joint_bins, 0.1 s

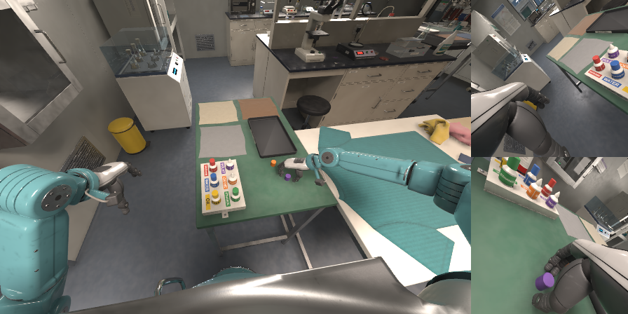R joints 56 57 -85 82 97 -27 -37, 479 -302 818, 0 0 -100, 68 73 0, 44, tips 15 17 124, 21 77 126, 4 76 126. L joints 13 26 -3 144 22 -110 24, 379 254 1020, 0 0 -100, -100 0 0, 96, tips 15 12 123, 21 -106 124, 4 -106 125. Torso joints 374. Base. Head -8 50. Camera 123 -11 1426, 64 -9 -77, -14 -99 0

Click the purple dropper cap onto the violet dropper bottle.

128 128 128 128 128 128 128 87 128 128 128 128 128 128 128 128 128 128 128 128 128 128 128 128 255 128 128 128 128 128 128 128 128 128 128 128 128 128 128 128
